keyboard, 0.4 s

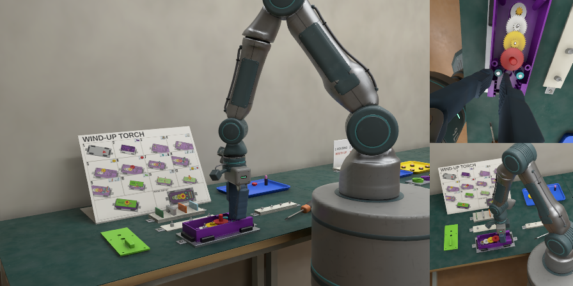R 52 393 1205, 1 100 1, -39 0 92, 18. Base. Camera 1245, 0 15 99, 100 2 0

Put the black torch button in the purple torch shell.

> r9
